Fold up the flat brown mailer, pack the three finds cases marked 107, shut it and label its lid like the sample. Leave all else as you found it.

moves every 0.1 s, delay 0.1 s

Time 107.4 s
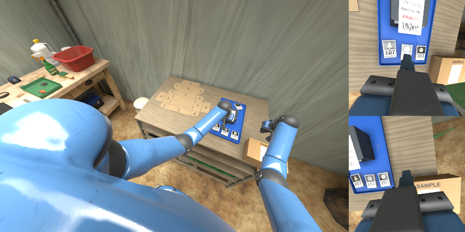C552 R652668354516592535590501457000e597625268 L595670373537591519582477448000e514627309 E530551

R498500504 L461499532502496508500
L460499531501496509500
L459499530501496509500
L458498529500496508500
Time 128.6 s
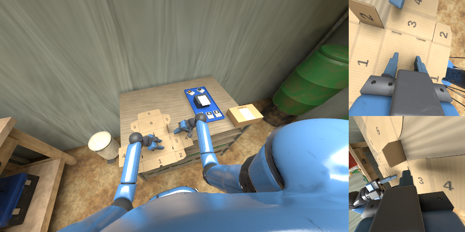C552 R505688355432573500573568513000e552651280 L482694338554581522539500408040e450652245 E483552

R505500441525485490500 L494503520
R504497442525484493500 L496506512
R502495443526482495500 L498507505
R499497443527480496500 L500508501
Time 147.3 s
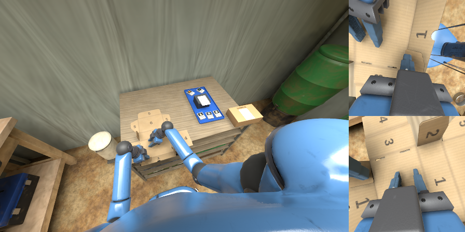C552 R460698341442581490482500598036e538650281 L461694314532594511531501405000e449654230 E483552

L487484505500498499500
L481474509501494496500
L479468512503490493500
L482470514504486490500
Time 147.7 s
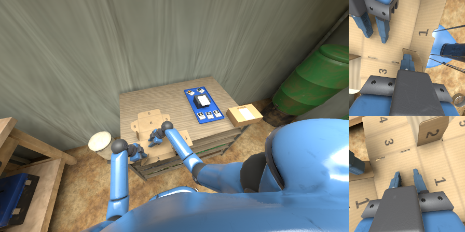C552 R459697341442580490482500598036e538650281 L456687315534593513535500406000e449653232 E483552

L486476512504485489500
L492487508503491493500
L498496504501497498500
hold
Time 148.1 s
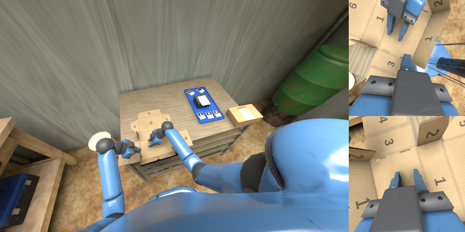C552 R460697341442581490482500598036e538650281 L450676320543587526551500414000e448653234 E483552

hold
hold
hold
L500502501
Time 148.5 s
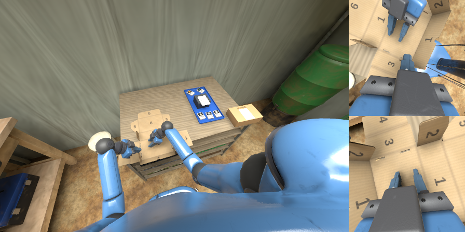C552 R460697341442580490482500598036e538650281 L450676320543587526552500414000e447653234 E483552

hold
hold
hold
R500508499 L499499501
R500502499e500492499 L499493501e500492500
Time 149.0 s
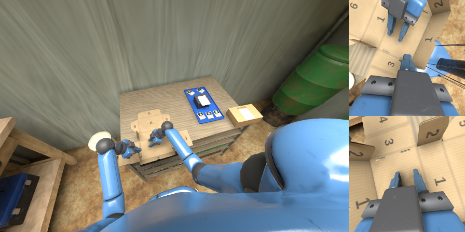C552 R460697341442580490482500598036e538650281 L450677320543587526552500414000e448653234 E483552

R500493499e500483499 L500485502e500483500
R500481500e500479499 L500478501e500478500
R501473499e500479500 L500473499e500479501
R501475499e500480500 L500475499e500479501
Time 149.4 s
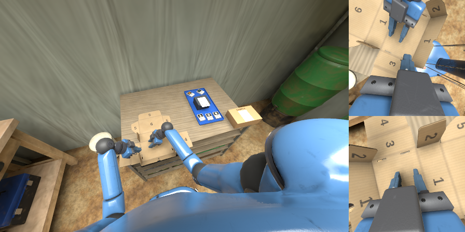C552 R460699340443581489482500598036e539650279 L451676319543587526552500414000e448653233 E483552

R500479500e500480500 L500479500e500480500
R499481500e500480500 L500481500e500480499
R499481500e500480500 L500482500e500480499
R500485500e500480500 L500485500e501480498
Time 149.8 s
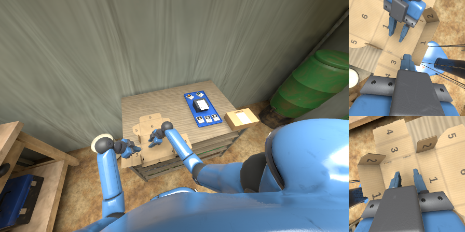C552 R460698340443581490482500598036e538650280 L450675320543587526552500414000e448653234 E483552

R501492500e500485500 L500492500e501485497
hold
hold
hold
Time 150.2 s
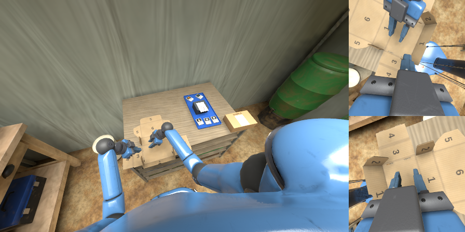C552 R460700340443581490482500598036e538650280 L450677320543587526552500414000e448653233 E483552

hold
R504506497498508497540 L496508510498501502540
R508511494496517493540 L492517520497502504540
R510513494496524490540 L489524529495503507540
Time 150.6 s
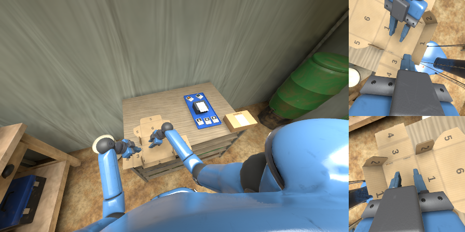C552 R461701339444582491487502599036e539650279 L450679321542588524551499414000e447653235 E483552

R511512495497529489540 L486529535493505509540
R511510497499531491534 L485530538493506510540
R510509498500531494500 L485528538492507511540
R510511498502531496500 L486526537491510513540
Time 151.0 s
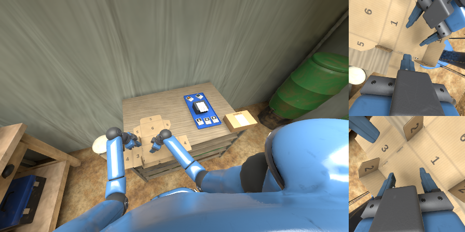C552 R466706337456590509529505596076e542652271 L444691336532594513545497411000e444650252 E483552

R511514498503531498500 L487522535491511514540
R512515497503526500500 L490515528492510512540
R511516497502519501500 L494508520494509510540
R506516497501510501500 L497503510497505506540
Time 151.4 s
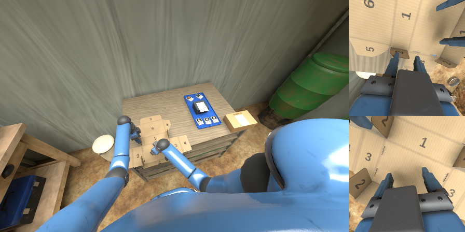C552 R470712336468590529568500574081e547653264 L438701351515599495532491406049e442639274 E483552

R502514499 L499500503499502502531
R500511499
R499507500
R500505500
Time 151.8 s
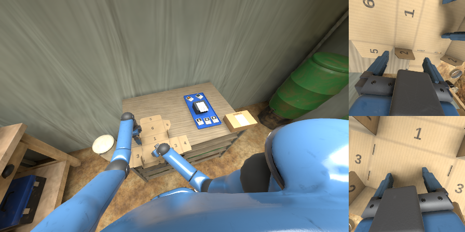C552 R472719336470590533574500567081e548653263 L438702354510599491527489404094e443636280 E483552

R500506500500500500500
R500508500
R500509500
R500510500
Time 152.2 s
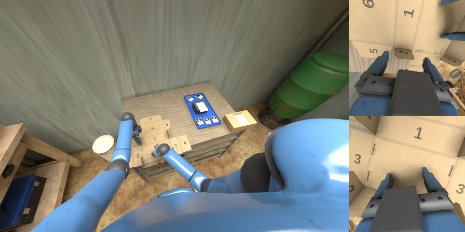C552 R471719336470589533574500567081e547653264 L437701354509599492527490404094e442636280 E483552

R500511500
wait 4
L498501502
hold
hold
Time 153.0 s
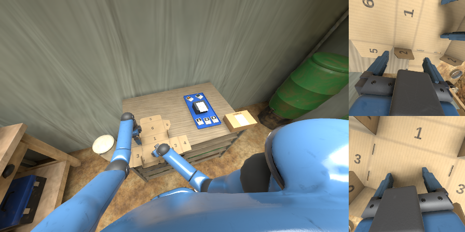C552 R471719337470589533574500567081e547653264 L437701354509599492528490404094e442636280 E483552

hold
L499508501
R500511500 L499517500
L499520498
L499519497
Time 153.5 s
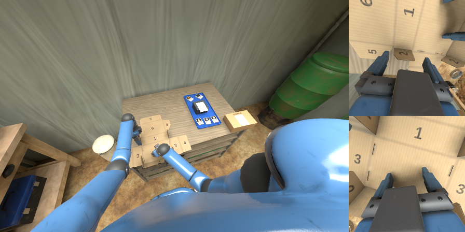C552 R471719337470589533574500567081e547653264 L437705354509599492528490404094e442636281 E483552

L500513497
L501506497
L501499495
L501493494499500499500
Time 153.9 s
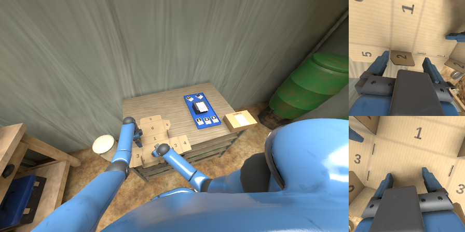C552 R471719337470589533574500567081e547653264 L437710352509599492528490404094e442637279 E483552

L502490491497501499500
L503487488495501499500
L504488485495501499500
L505490483495502498500
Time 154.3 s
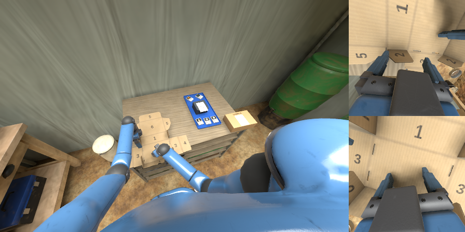C552 R471719336470589533574500567081e547653264 L438705348510599490527487404094e443639276 E483552

L506492481494502498500
L506494480494501498500
L506496479494501498500
L506498479494502498500
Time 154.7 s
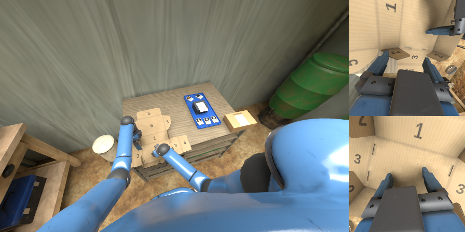C552 R471719336470589533574500567081e547653264 L440700342511598485525483405094e444642272 E483552

L507501479494502499500
L507504479494502499500
L506507479494502498500
L506509480494501498500
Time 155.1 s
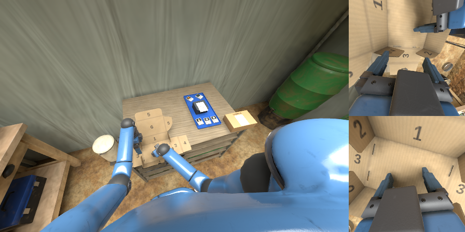C552 R471719337470589533574500567081e547653264 L443698333511597480522478405094e445645266 E483552

L505511484494501498500
L503511488
L502512493501501499500
L501512497506500500500
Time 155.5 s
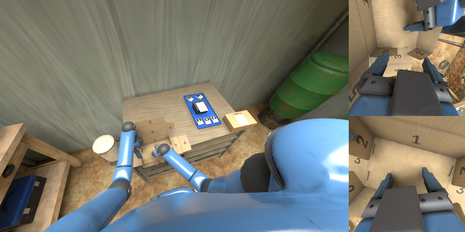C552 R471719337470589534574500567081e547653265 L445700327513596476521473406093e446647262 E483552

L500510499506500500500
L499508501
L499507502500501499500
hold
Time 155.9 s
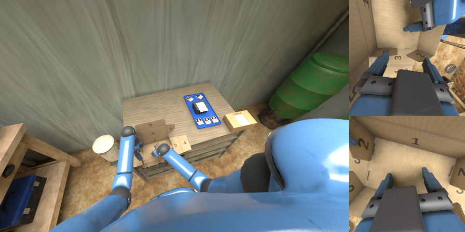C552 R471719337469589534574500567081e547653265 L446702325512598485521482404093e446649256 E483552

hold
hold
L499507503500499500460
L499509505503498500460
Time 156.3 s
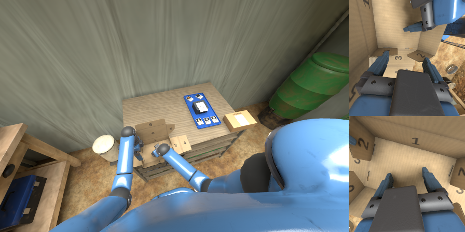C552 R471719337469589534574500567081e547653265 L446702326512598486521484403093e446649255 E483552

L499512507507496500460
L500516508510495501500
L500518507512495501460
L501518505512495501470
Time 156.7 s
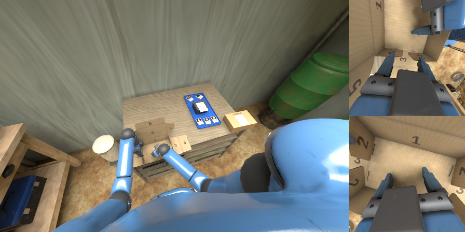C552 R471719336470589533574500567081e547653264 L445703329511599499526496404057e447650251 E483552

L501516503510496501500
L501516501506497500500
L500516500503498500500
L500512500502499500500
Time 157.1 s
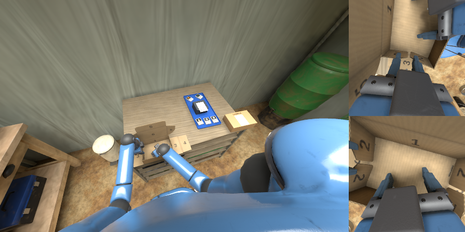C552 R471719337469589534574500567081e547653265 L446705331510599514531510406033e447652245 E483552

hold
L499512501
hold
hold
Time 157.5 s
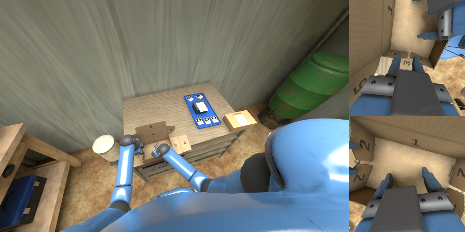C552 R471719337469589534574500567081e547653265 L446706331509598516532512406034e448652244 E483552

R501501500498500499464
R504490500498501499500
R511473500497503502500
R520462498494505505500
R532461493490507506500
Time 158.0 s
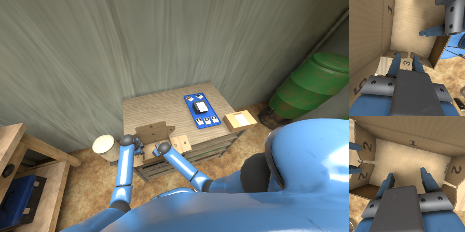C552 R474713336470590532576502565066e549653262 L446705331510598515532511406034e448652243 E483552

R541465489487508507500
R547475483483507507500
R550486479480505507500
R551501477478502509500
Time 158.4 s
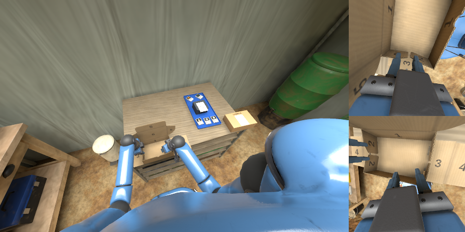C552 R491698331463591518581522555045e556653254 L446705331510598515532511406034e448652243 E483552

R549513477477500512500
R543524482478501518500
R538531489481503523500
R533534497488508526500
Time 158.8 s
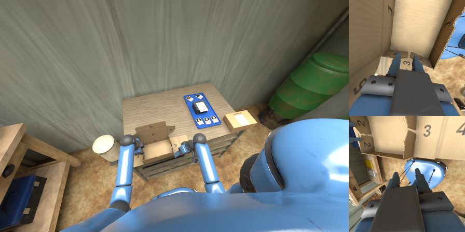C552 R513702321445583490574554540045e554653247 L446705331510598515532511406034e448652243 E483552

R530536504494513527500
R529537511500519524500
R529537516504524520500
R528535517505524514500
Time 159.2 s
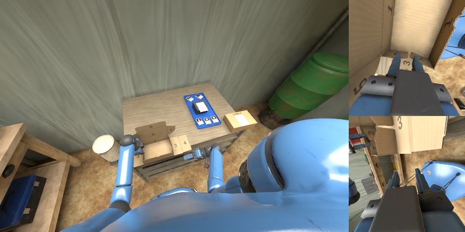C552 R527717321416554496552583522045e551653255 L446705331510598515532511406034e448652243 E483552

R525531515505522508500
R517521510504516503500
R507509505
hold
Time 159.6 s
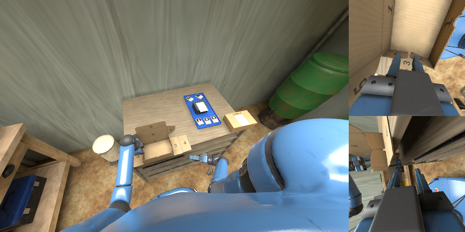C552 R538729326412539527543589513045e554653262 L446705331510598515532511406034e448652243 E483552

hold
hold
hold
R499502502
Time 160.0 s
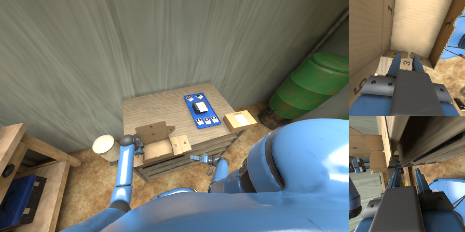C552 R538730327412539528544589513045e555653262 L446705331510598515532511406034e448652243 E483552

R499502503
hold
hold
R498502503
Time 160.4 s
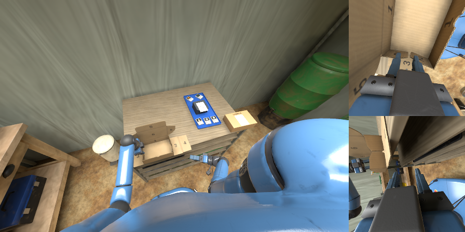C552 R538730327412539528544589513045e555653263 L446705331510598515532511406034e448652243 E483552

R492506508
R486509514
R482509520
R480506522
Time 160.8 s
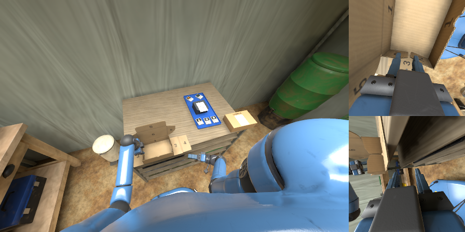C552 R534733331412539528544589513045e556653265 L446705331510598515532512406034e448652243 E483552

R483499519
R487491515
R492479509
R494470504
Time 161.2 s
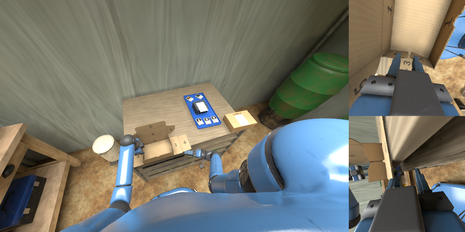C552 R527730338412539528544589513044e556653269 L446705331510598515532512406033e448652243 E483552

R492467500
R488467499500500501500
R483470497
R478474495
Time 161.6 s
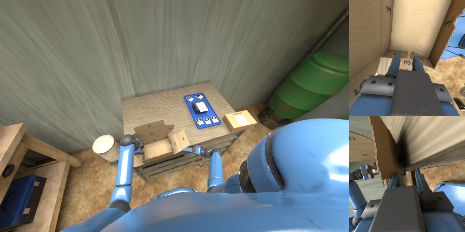C552 R524715337412539528544589513044e552654257 L446705331510598515532512406034e448652243 E483552

R473478494
R471482494
R474488494
R481494496 L501512500
